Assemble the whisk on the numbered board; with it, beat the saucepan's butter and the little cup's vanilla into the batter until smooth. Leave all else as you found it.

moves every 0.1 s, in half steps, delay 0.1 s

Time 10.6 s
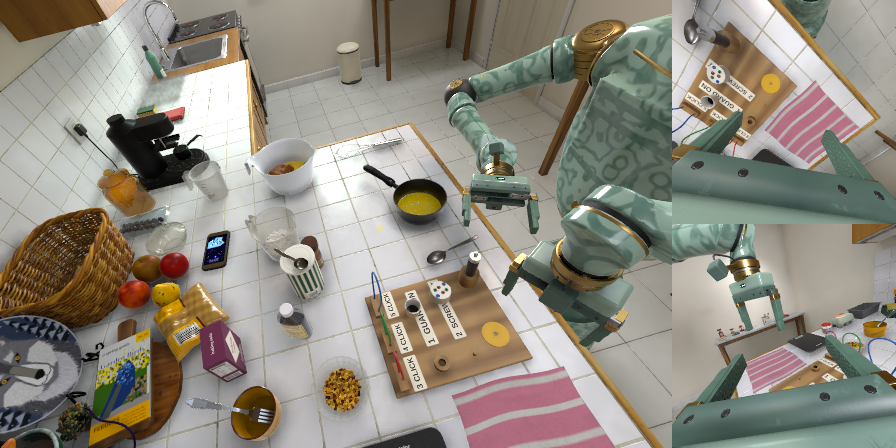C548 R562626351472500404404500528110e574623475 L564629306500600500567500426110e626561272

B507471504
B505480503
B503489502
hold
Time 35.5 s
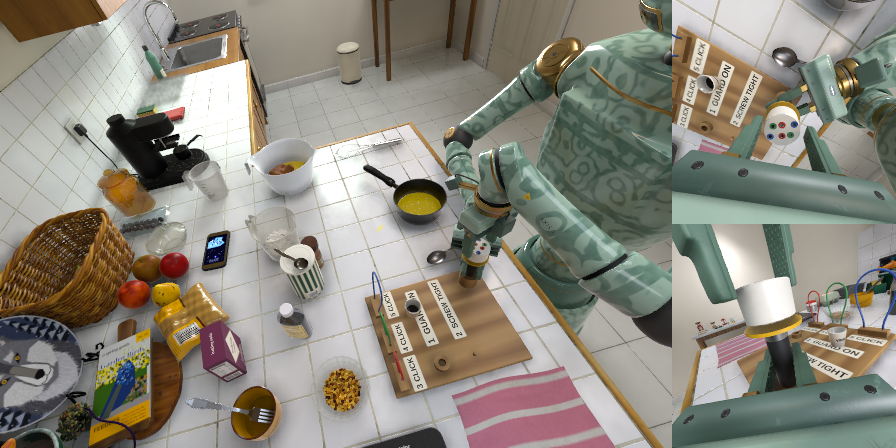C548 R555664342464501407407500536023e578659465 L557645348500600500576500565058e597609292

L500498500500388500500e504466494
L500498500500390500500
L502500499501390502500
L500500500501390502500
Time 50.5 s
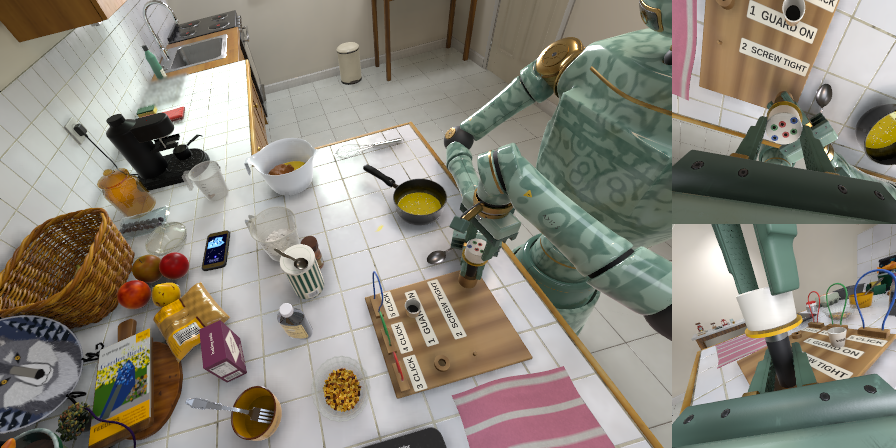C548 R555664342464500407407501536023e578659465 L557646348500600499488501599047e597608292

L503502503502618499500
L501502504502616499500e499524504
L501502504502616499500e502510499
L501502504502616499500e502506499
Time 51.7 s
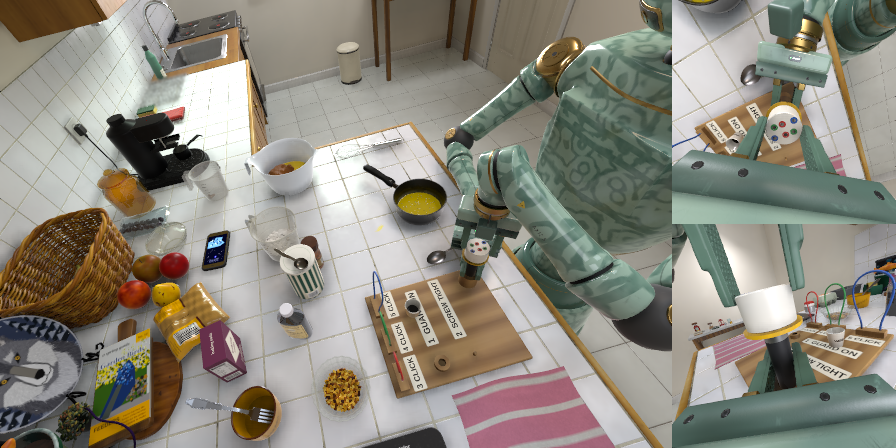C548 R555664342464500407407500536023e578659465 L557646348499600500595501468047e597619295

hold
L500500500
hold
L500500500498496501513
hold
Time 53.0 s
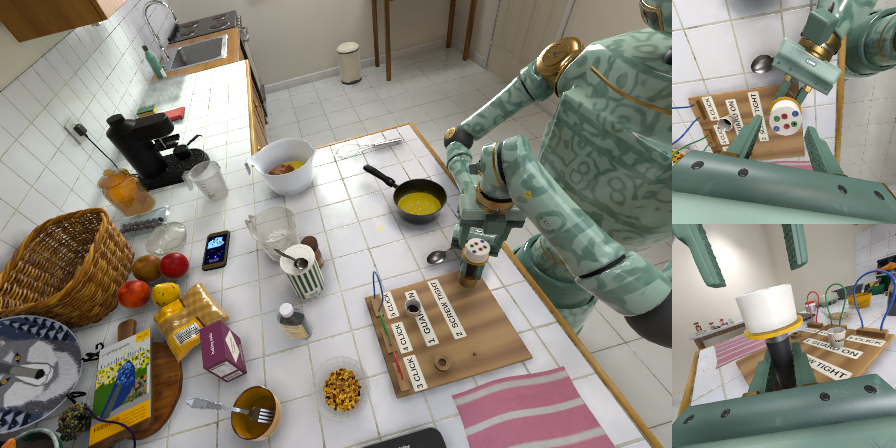C548 R555664342463500407407500537022e578659465 L556640347498600499600502493060e597610293

L474494467505408509500e511486484
L473500463503400509500e515486480
L473502463503398509500
L473504463506396511500
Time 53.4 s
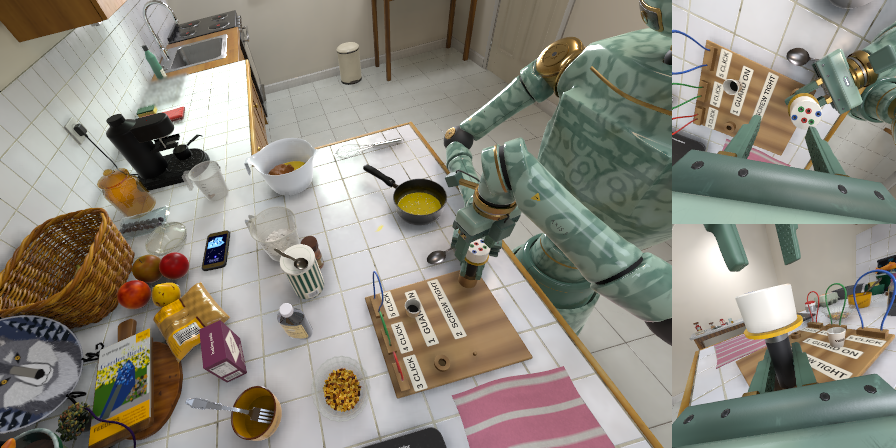C548 R555664342463500407407500537022e578659465 L550639340493600499582507556063e599607289

L470504461508396510500
L470504461510398511500
L471504463513398513500
L471504463513396513500
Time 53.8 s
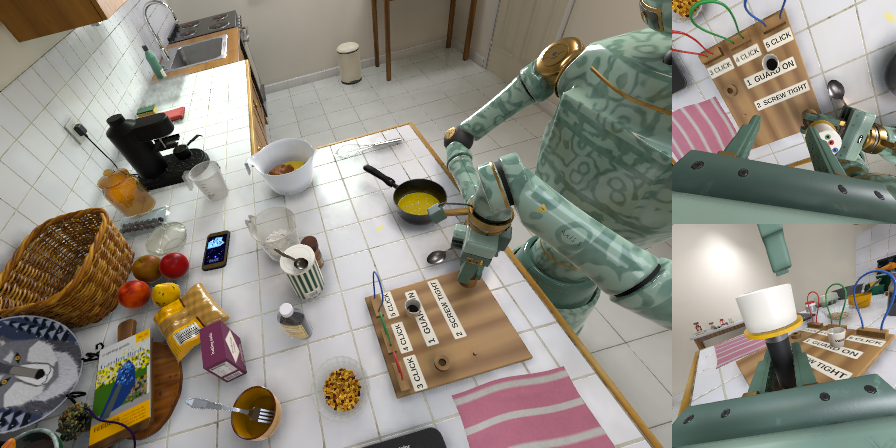C548 R555664342463500407407500537022e578659465 L544640332487599498521505598063e602603286

L470502461515396512500
L470502461515398512500
L473504463516398511500
L473504463519398513500
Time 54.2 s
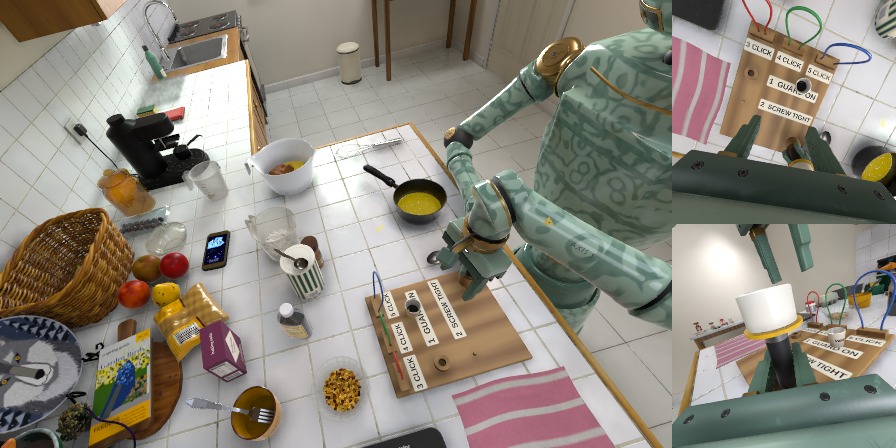C548 R555664342463500407407500537022e578659465 L537641324481598496449494586063e604601284

L470502461520398515500
L471502463520400515500
L471502463522400514500
L473504463526400515500
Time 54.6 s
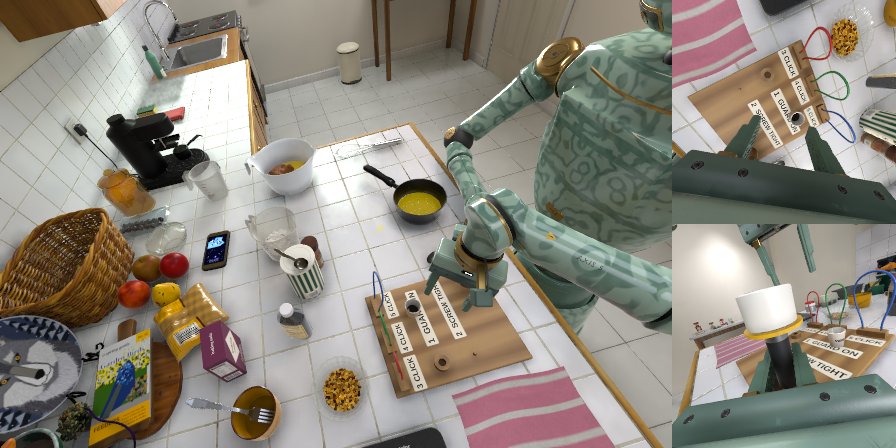C548 R555664342463500407407500537022e578659465 L531642316476597495406478527063e605599283

L472504461527400516500
L472504461527400516500
L471502463528400516500
L471502463530400515500
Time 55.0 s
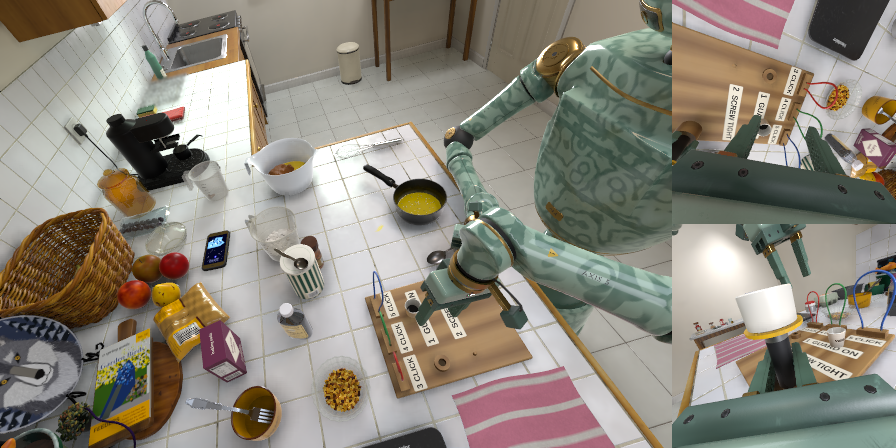C548 R555664342463500407407500537022e578659465 L524643308470595493417470453063e606599282

L471502463533402516500
L471504463533404516500
L473504463533406516500
L474502467533410516500
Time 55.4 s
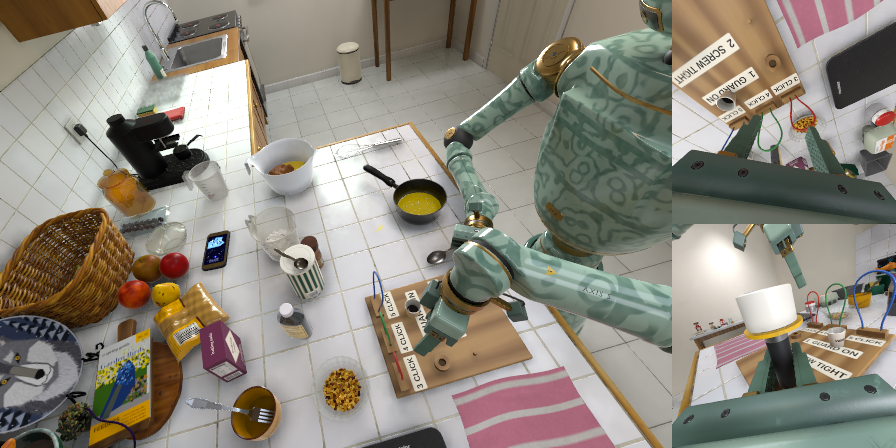C548 R555664342463500407407500537022e578659465 L518644300464593492472482406063e606599283

L480502471526426515500
L487502479518448511500
L492500490511470507500
L497498497505486503500
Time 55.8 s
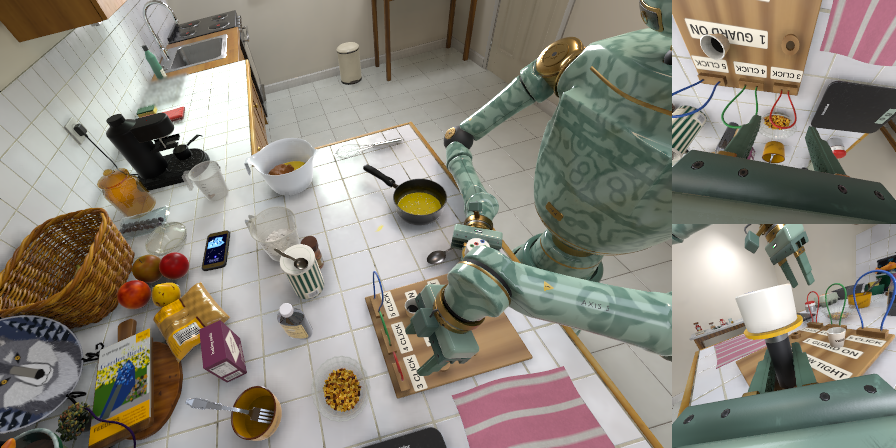C548 R555664342463500407407500537022e578659465 L514644294461591491520499402063e605600283

hold
hold
hold
hold
L498502501500502500500
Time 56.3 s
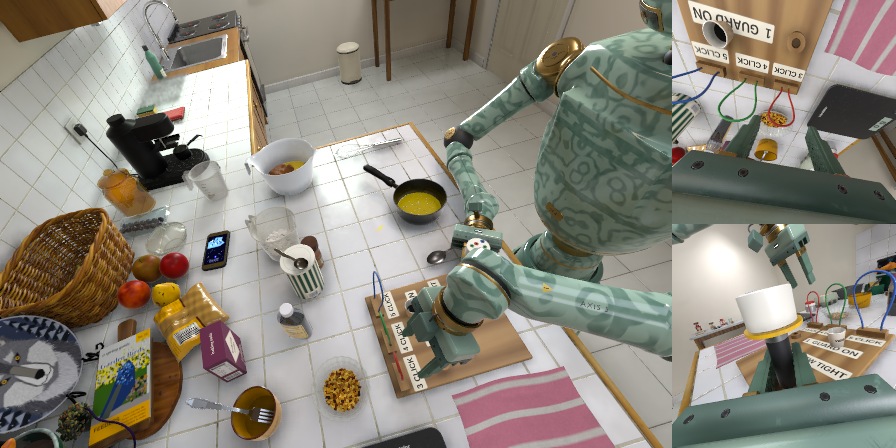C548 R555664342463500407407500537022e578659465 L513644294460591490524500403063e605600283

L492508501501502497500
L485520499503502495500
L478528497503502495500
L473540496501502496500
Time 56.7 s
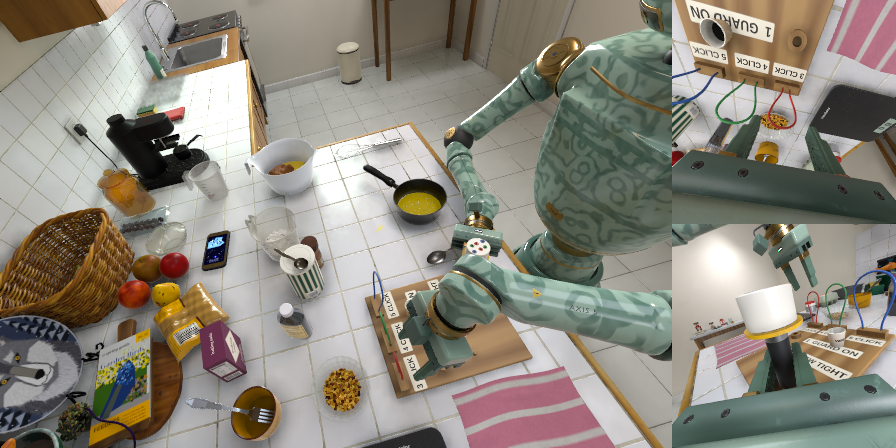C548 R555664342463500407407500537022e578659465 L510648294463593492522501402063e601602287

L472550497501502496500
L475554496
L480548496
L489532497
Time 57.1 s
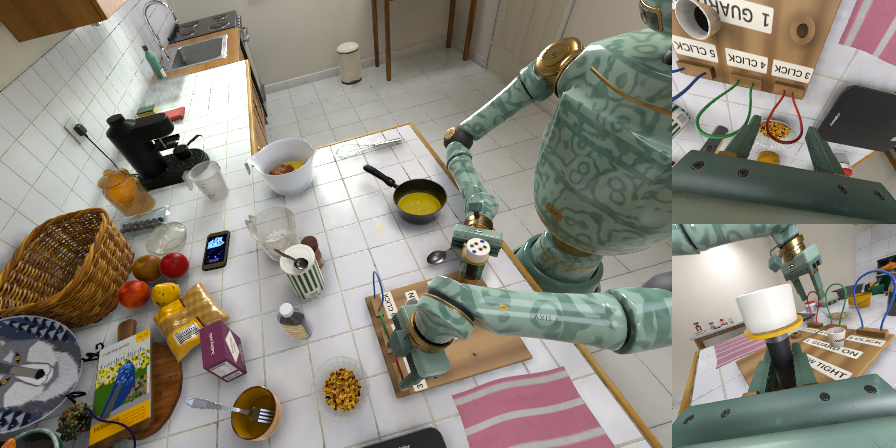C548 R555664342463500407407500537022e578659465 L505659293465593493521501402063e596607294

L493516498
hold
hold
hold
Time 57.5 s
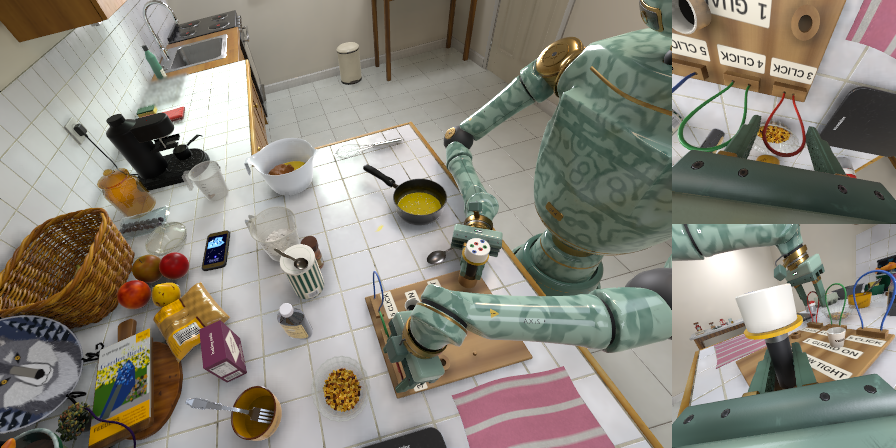C548 R555664342463500407407500537022e578659465 L504661293465593493521501402063e595609295

hold
L503498501500500500460
L503500501500500500460
L501500502500500500460
L500500500500500500490
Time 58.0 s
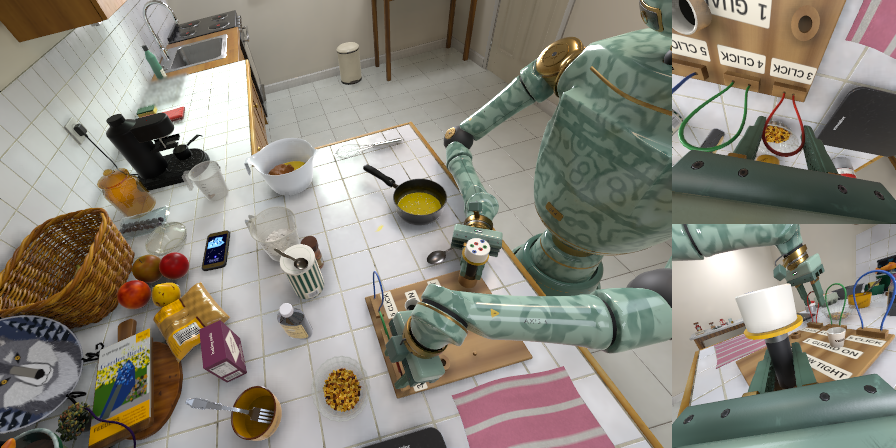C548 R555664342463500407407500537022e578659465 L504661293465593493521501402050e595609295

L500500500500500500490
L500500500500500500490
hold
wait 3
L500492500
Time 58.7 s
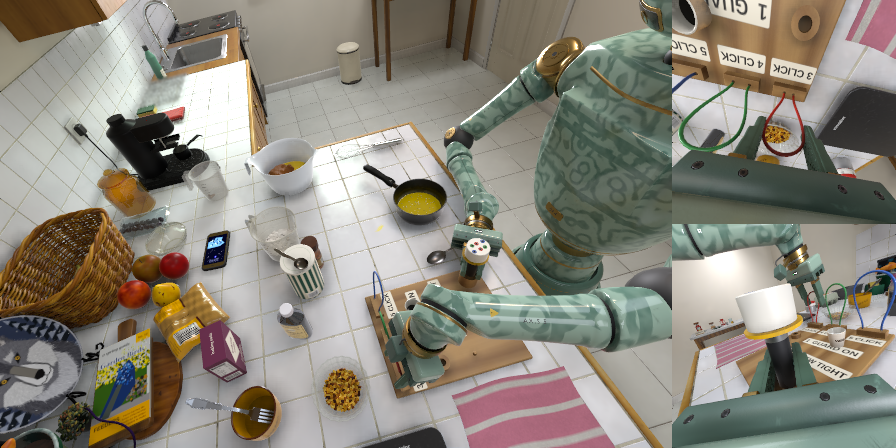C548 R555664342463500407407500537022e578659465 L504661293465593493521500402050e595609295

L501482502
L504462507
L511446513e511468488
L525434530501500502500e520460472
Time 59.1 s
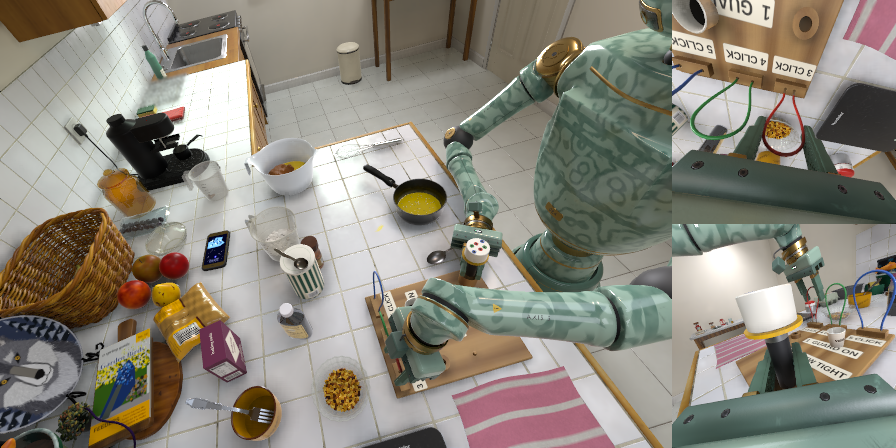C548 R555664342463500407407500537022e578659465 L504655294465593493521500402050e596605294

L541430545501498502500e532460462
L556434559501496502500e535460461
L562436566499496503500
L565438569499496503500
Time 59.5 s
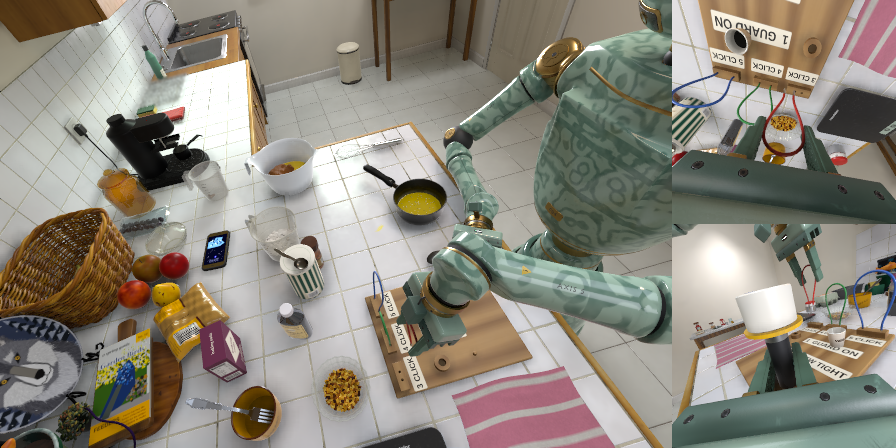C548 R555664342463500407407500537022e578659465 L515641305462592491523500403050e603596286

L568440570499496504500
L568440570
L566438571501496502500
L566438571499496503500
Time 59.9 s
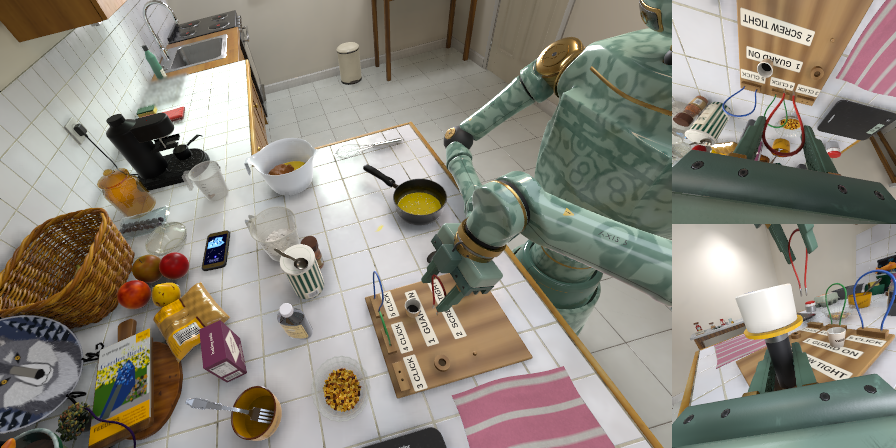C548 R555664342463500407407500537022e578659465 L528628319460591490526501403050e608587283

L566440571499496503500
L566446571499496503500
L566454571501496502500
L566472571501498502500
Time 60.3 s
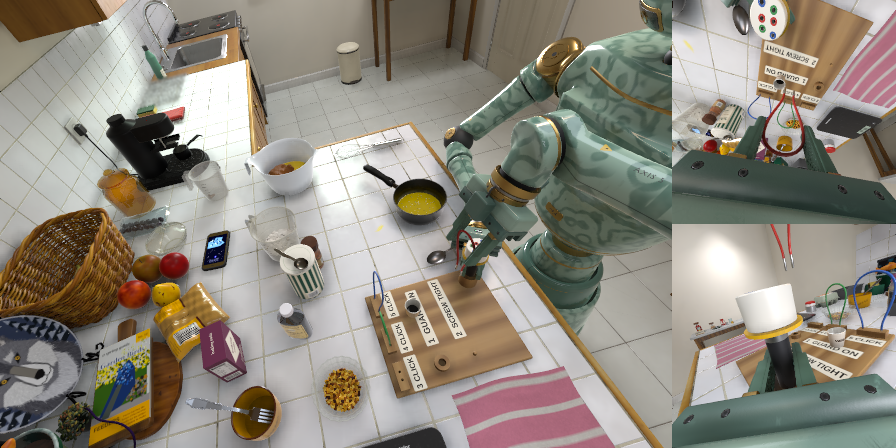C548 R555664342463500407407500537022e578659465 L542617334458590488529501404050e610576285

L563490569
L554506560500500500500
L542516549
L527520529
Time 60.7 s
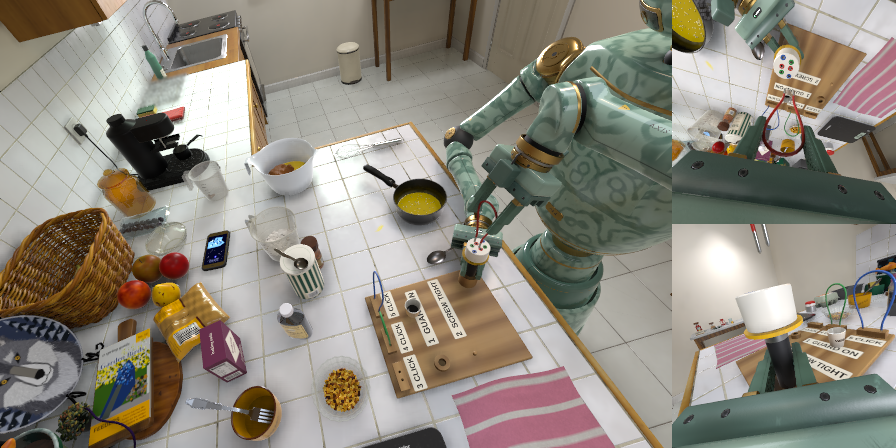C548 R555664342463500407407500537022e578659465 L553618346457589487529501404050e610570289

L513522515
L506518504
L503512503
hold
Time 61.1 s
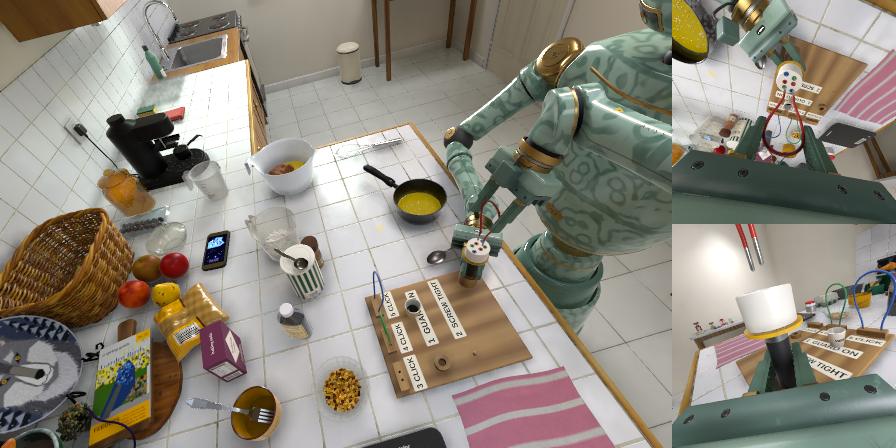C548 R555664342463500407407500537022e578659465 L555622348457590488529501404050e609571289

hold
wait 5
L501504502500502500500
L501508504
L501510504499502498500
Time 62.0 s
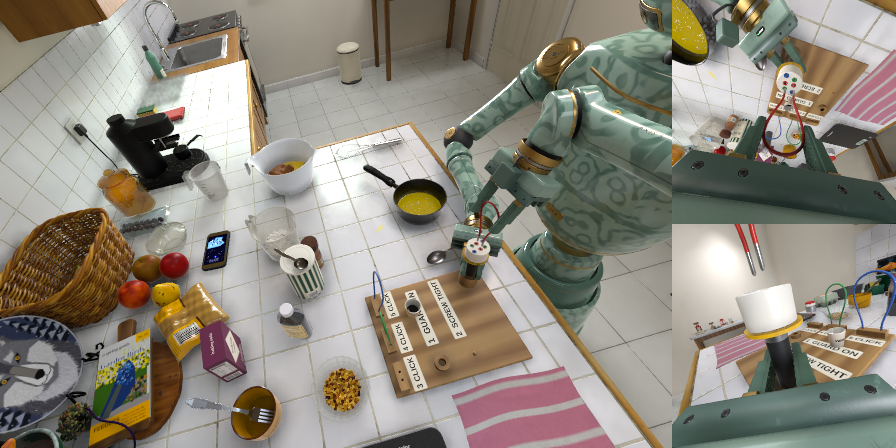C548 R555664342463500407407500537022e578659465 L555623348457590488528501404050e609572289

L501508502
hold
hold
hold
L503500501501500502500
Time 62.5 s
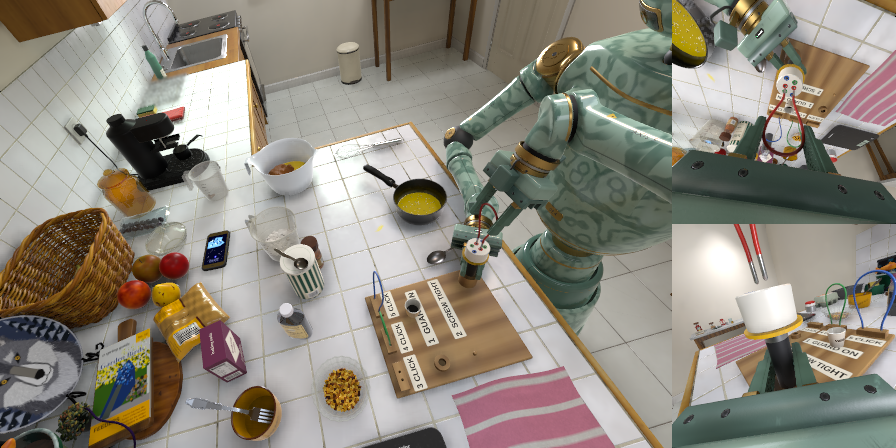C548 R555664342463500407407500537022e578659465 L555624348458590488528500404050e608572290

L503504501
L503508501
L500508500
L500508500
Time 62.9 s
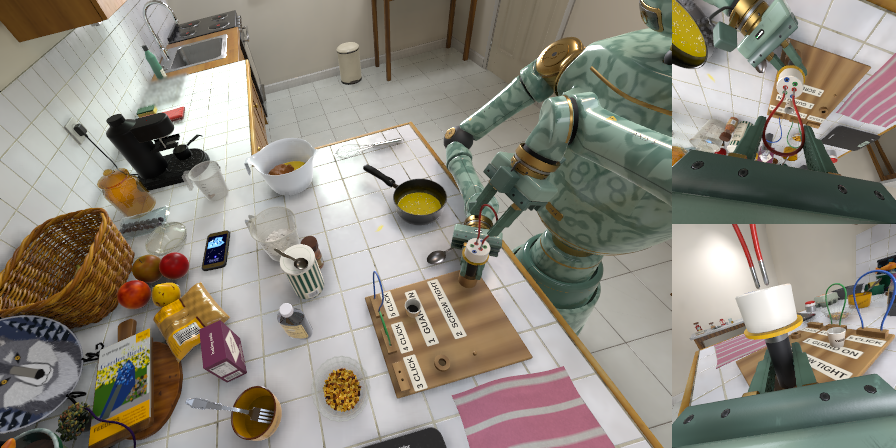C548 R555664342463500407407500537022e578659465 L555625348457590488528501404050e608573289

L502510499
L503510501
L501510502
L501510502
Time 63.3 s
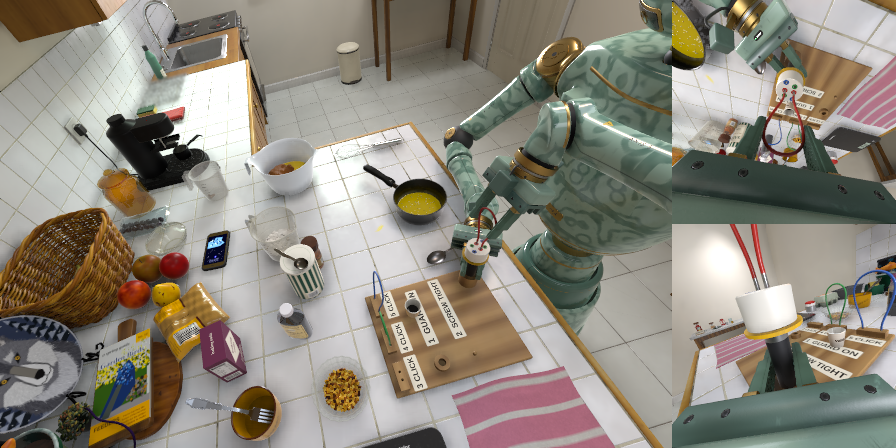C548 R555664342463500407407500537022e578659465 L555627348457590488528501404050e608574289

L502508499
L502506499
hold
hold
L500498500
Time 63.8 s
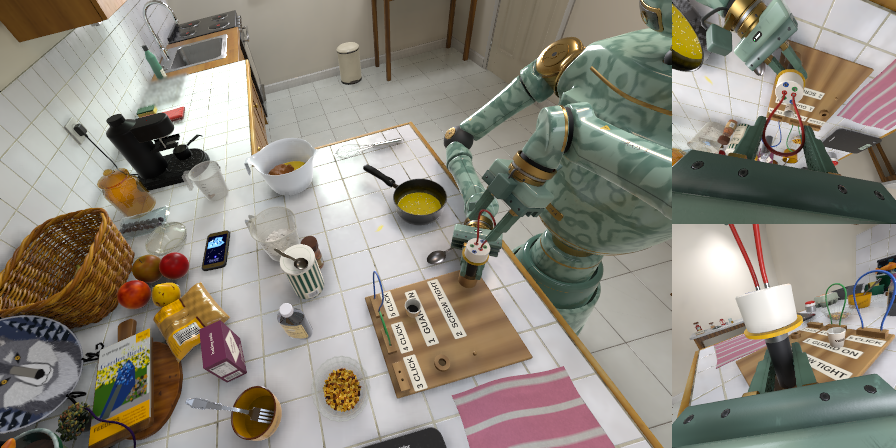C548 R555664342463500407407500537022e578659465 L555629348457590488528501404050e607575289

hold
hold
L503500501
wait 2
L500504500
L500510500
L500514500
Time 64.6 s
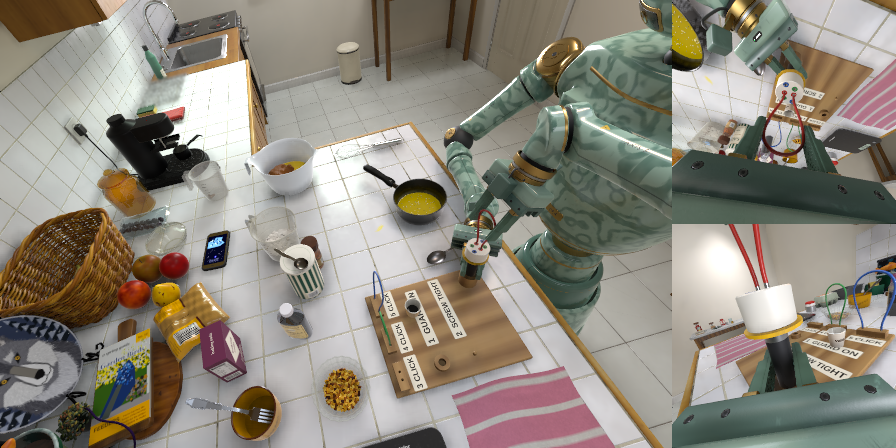C548 R555664342463500407407500537022e578659465 L555629348457590488528501404050e607575289

L500520500
hold
L502518499
hold
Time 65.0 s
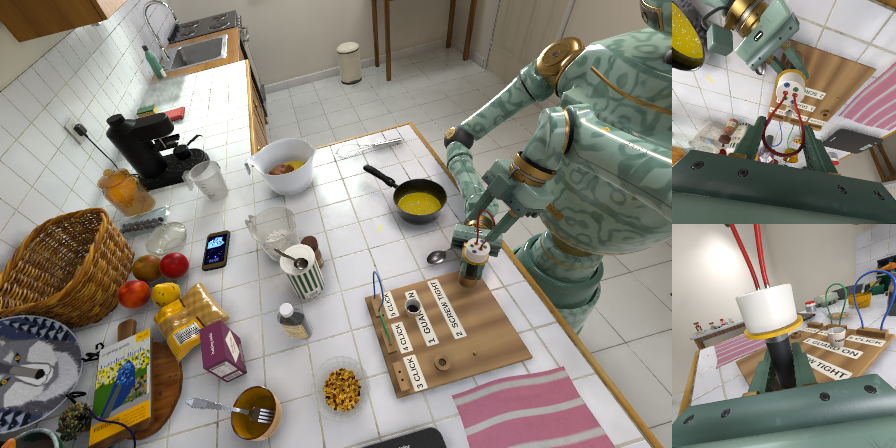C548 R555664342463500407407500537022e578659465 L555629349456589489528502404049e607575289

hold
L502510499
L501504497
L501496497
L502490499
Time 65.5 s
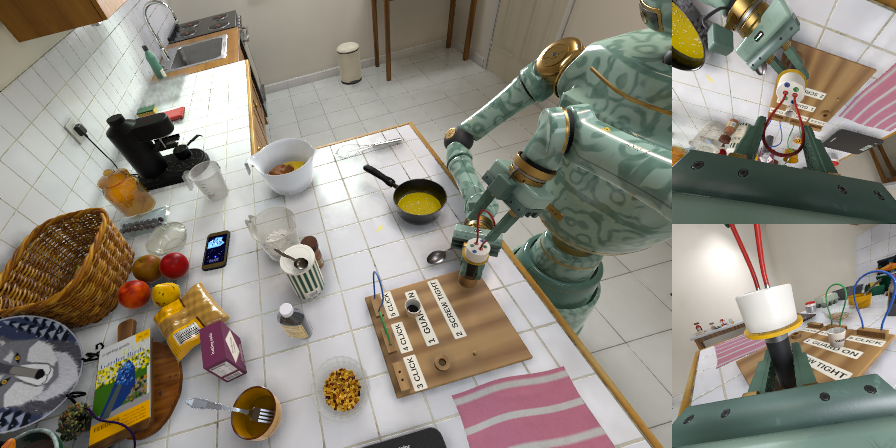C548 R555664342463500407407500537022e578659465 L555629349457590490528502404049e607575289

L502490499
hold
hold
L502500499500500500500
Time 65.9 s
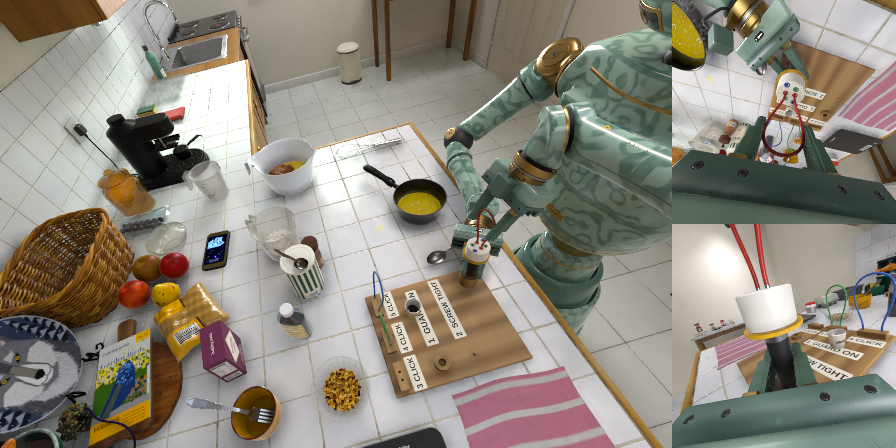C548 R555663342463500407407500537022e578659465 L555628348457590489528502404049e608575289

hold
R501504502
L501496502
L501496502500500500513
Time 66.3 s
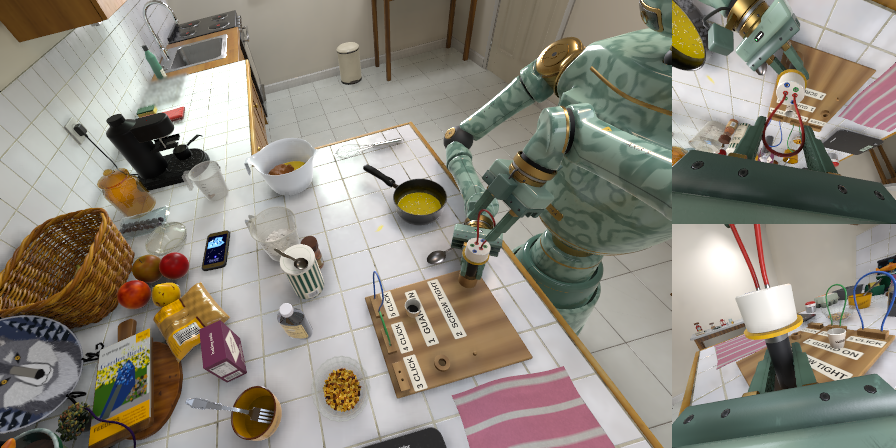C548 R555663342463500407407500537022e578659465 L555629348457590490528502404049e608575289

hold
hold
hold
hold
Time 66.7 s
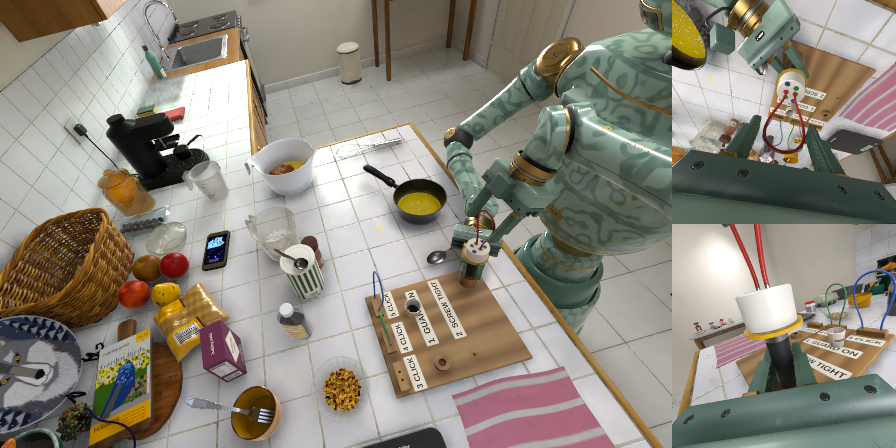C548 R555664342463500407407500537022e578659465 L555628349457590490528502404062e608575289

L502490499497500499500
L502476499497500499504
L502456499
L499442498500500500506
L487440487500502500500
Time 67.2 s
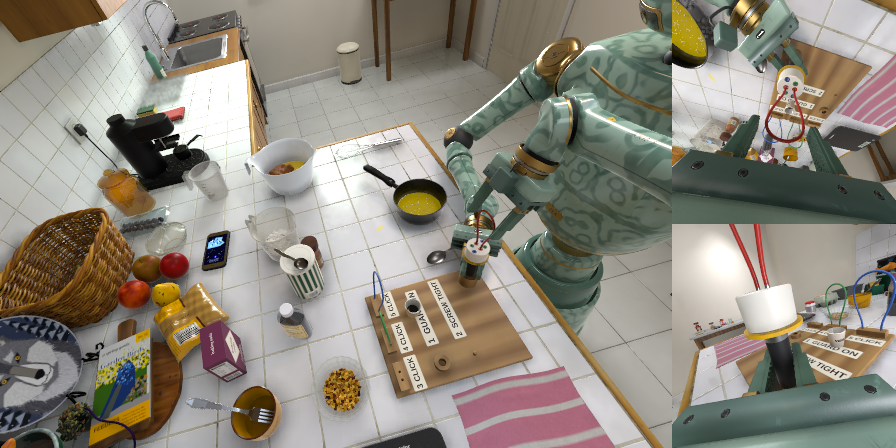C548 R555664342463500407407500537022e578659465 L555622348457590489528501404072e610570290

L471448476
L451478460499502498500
L436506448
L426536443499502498500
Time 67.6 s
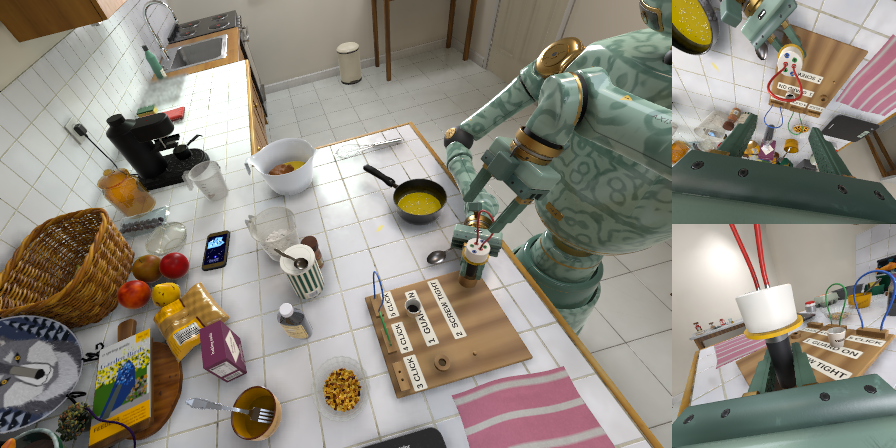C548 R555664342463500407407500537022e578659465 L547614342458590489526501404072e610572288

L425552445499504498500
L423560446
L423562446498502501500
L423562446497504499500
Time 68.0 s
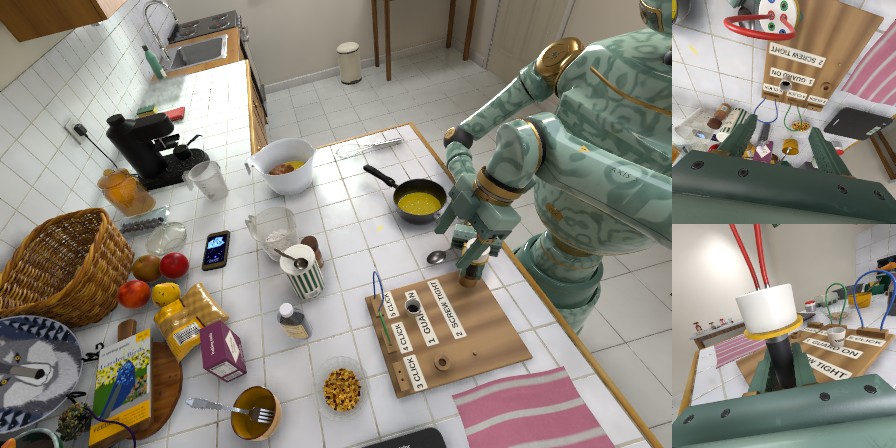C548 R555664342463501407407500537022e578659465 L531625330459591490525500403072e605584287

L423562446
L426560449500504500500
L432556453
L447542463498502501500
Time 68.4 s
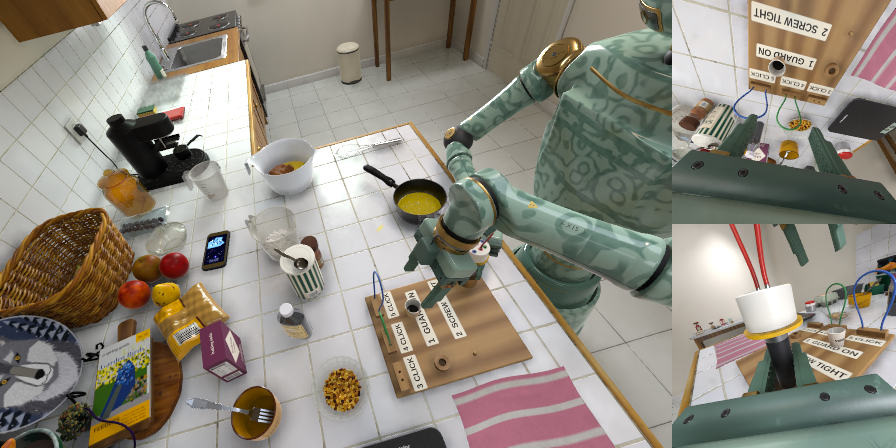C548 R555664342463501407407500537022e578659465 L515638319461592491522500402072e599594291

L465528476
L482514489
hold
hold
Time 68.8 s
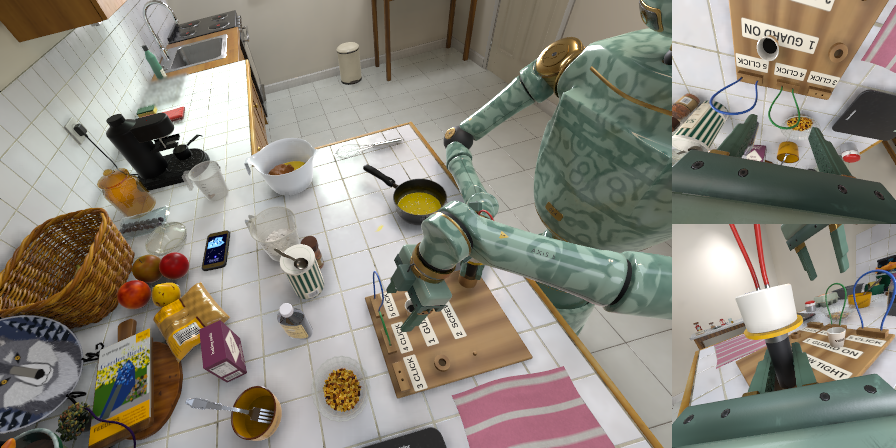C548 R555664342463500407407500537022e578659465 L508643315461592490521499402072e597597293

hold
L497504499502500499500
L493510498
L486520496503500497500
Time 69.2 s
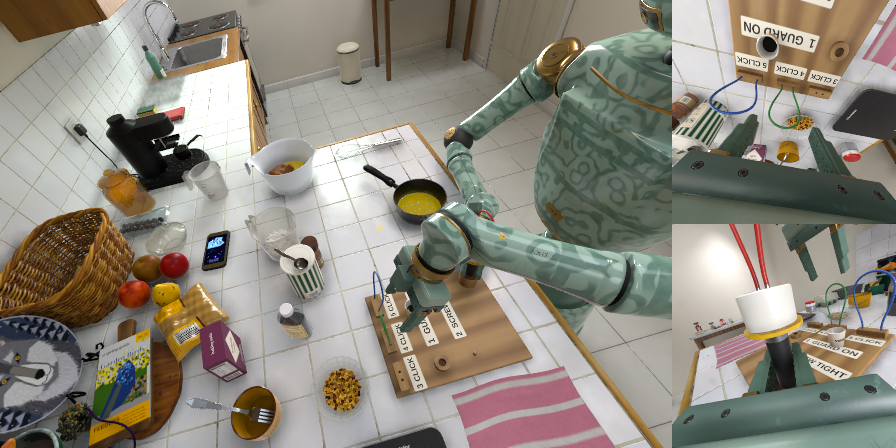C548 R555664342463500407407500537022e578659465 L508643314461591491521499402072e596597293

L478528492503500495500
L474542492504500494500
L474552492
L477552493501500497500
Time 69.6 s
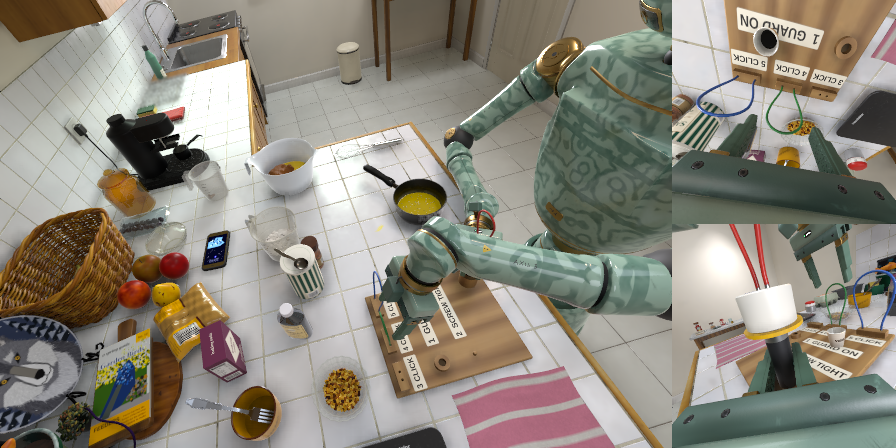C548 R555664342463500407407500537022e578659465 L503651313464593494521501402072e592603300

L482548496
L487534500
L494518500
L497504499
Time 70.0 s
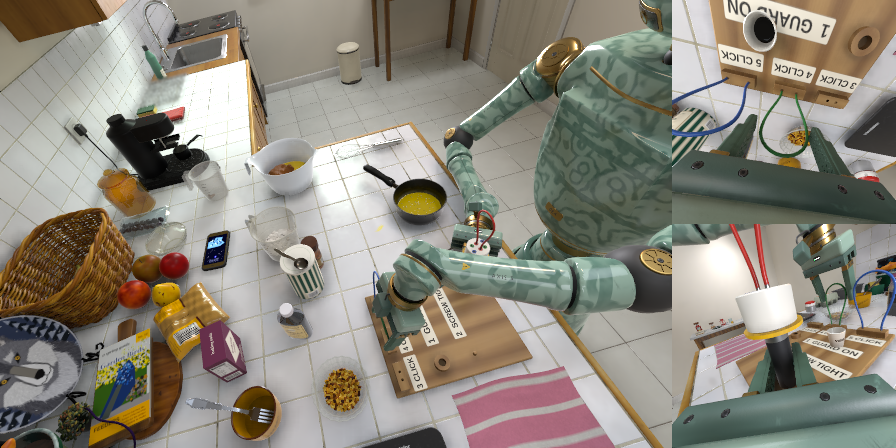C548 R555664342463500407407500537022e578659465 L499660312465594494521501402072e590607304

hold
hold
L500498500500500500460
L500498500500500500460
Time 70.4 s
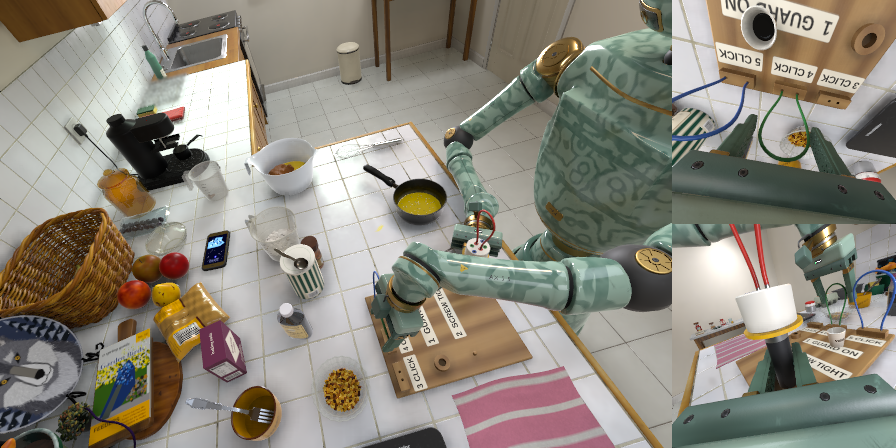C548 R555664342463500407407500537022e578659465 L499660312465594494521501402063e589607305

L501498502501500502460
L503498501501500502490
L502498499500500500490
L500498500500500500490
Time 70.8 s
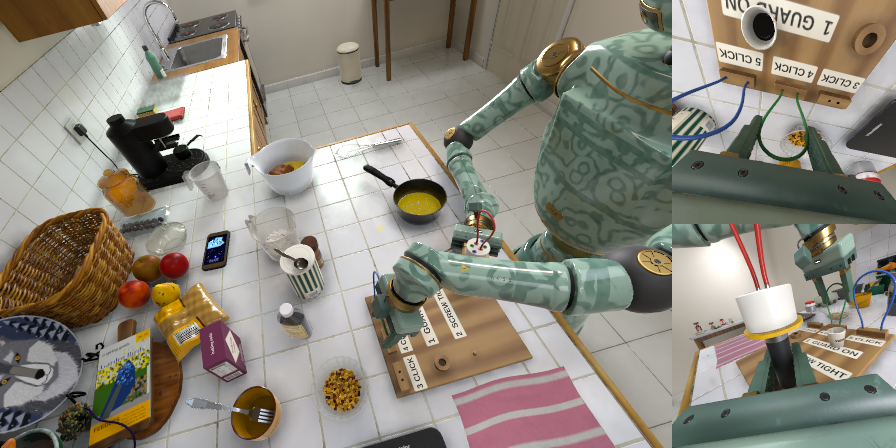C548 R555664342463500407407500537022e578659465 L499660312465593494521502402060e590607304

L501498502
hold
hold
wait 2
L500492500
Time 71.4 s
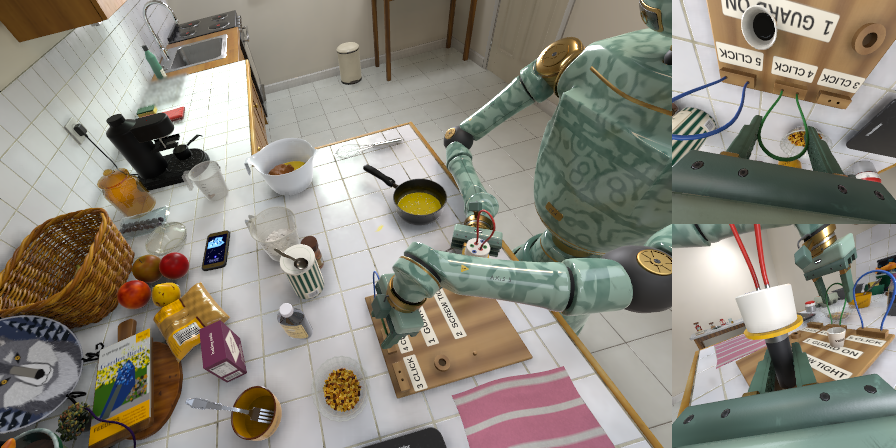C548 R555664342463500407407500537022e578659465 L499660312465593494521502402060e590607304

L500482500
L506462504500498500500
L514442510498494501500
L527424518498484501500
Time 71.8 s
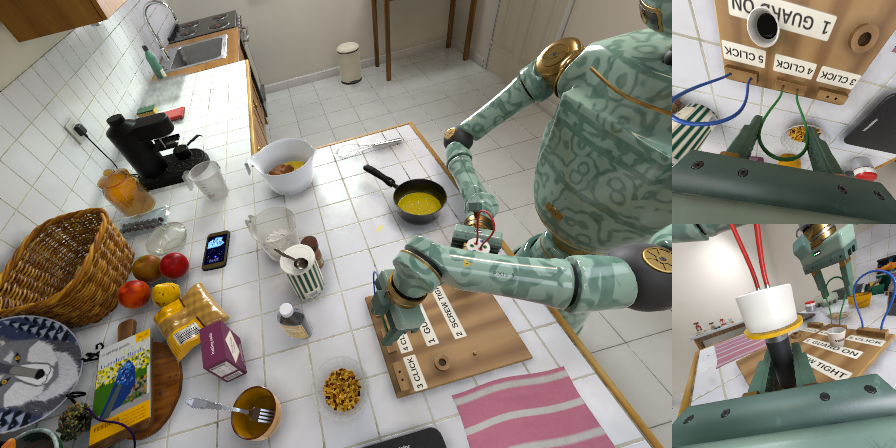C548 R555664342463500407407500537022e578659465 L500653313464593493523501403060e590604303

L541414527498474501500
L553410531498464501500e519436481
L558410535498456501500e518428492
L560410535498452501500e514422504
